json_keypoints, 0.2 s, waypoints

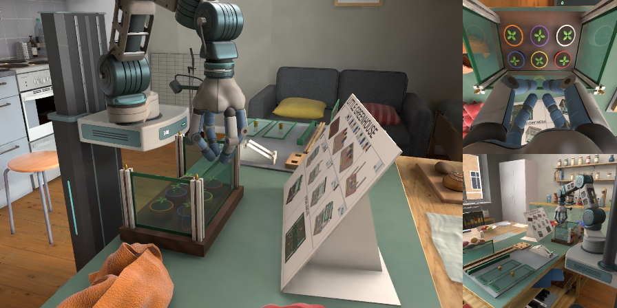R 498 -320 967, 0 0 -100, 65 76 0, 21, tips 0 -20 157, 20 0 157, 0 20 157, -20 0 157. Base. Camera 795 -989 1234, -35 87 -35, 93 38 1
{"arm": {"points": [497.2, -319.8, 1087.4, 484.4, -335.6, 967.4, 511.0, -304.3, 967.4], "thumb": [0.0, -20.0, 157.0], "index": [20.1, 0.0, 157.2], "middle": [0.0, 20.2, 157.3], "ring": [-20.1, 0.0, 157.2]}, "base": [0.0, 0.0, 0.000]}

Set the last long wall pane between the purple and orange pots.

{"arm": {"points": [500.5, -303.9, 1111.9, 485.9, -321.6, 991.8, 515.9, -286.3, 991.9], "thumb": [0.0, -22.9, 157.0], "index": [23.0, 0.0, 157.2], "middle": [0.0, 23.1, 157.3], "ring": [-23.1, 0.0, 157.2]}, "base": [0.1, 0.0, 0.000]}
